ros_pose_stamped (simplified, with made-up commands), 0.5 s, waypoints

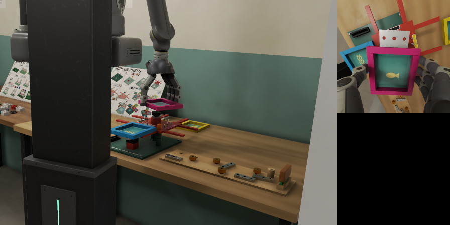R 459 -46 998, 0 0 -100, 81 -59 0, 124, tips 0 -77 176, 30 70 178, 0 70 178, -30 71 179. Base. Camera -848 -532 1267, 92 31 -22, 33 -94 5
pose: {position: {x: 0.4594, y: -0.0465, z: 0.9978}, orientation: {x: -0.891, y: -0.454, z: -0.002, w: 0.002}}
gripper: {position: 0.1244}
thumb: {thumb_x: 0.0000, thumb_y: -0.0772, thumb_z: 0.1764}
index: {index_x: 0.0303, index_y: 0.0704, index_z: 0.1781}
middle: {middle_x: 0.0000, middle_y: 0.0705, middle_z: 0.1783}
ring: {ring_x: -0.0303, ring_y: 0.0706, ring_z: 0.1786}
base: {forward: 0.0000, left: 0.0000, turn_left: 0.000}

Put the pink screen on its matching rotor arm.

pose: {position: {x: 0.4612, y: -0.1542, z: 0.9802}, orientation: {x: -0.820, y: -0.573, z: 0.002, w: 0.003}}
gripper: {position: 0.1096}
thumb: {thumb_x: 0.0000, thumb_y: -0.0582, thumb_z: 0.1784}
index: {index_x: 0.0303, index_y: 0.0604, index_z: 0.1791}
middle: {middle_x: 0.0000, middle_y: 0.0605, middle_z: 0.1793}
ring: {ring_x: -0.0303, ring_y: 0.0617, ring_z: 0.1796}
